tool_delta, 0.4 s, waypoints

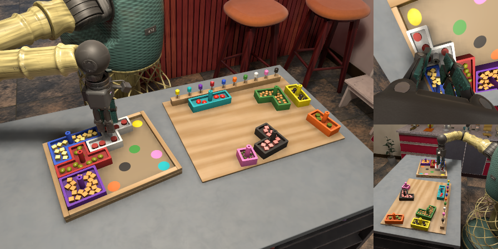R -234 660 701, 0 100 1, -6 1 -100, 32. Base. Camera 748, 1 69 73, 100 -2 0

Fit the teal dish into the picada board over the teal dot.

R542472457500500492500 B500500500
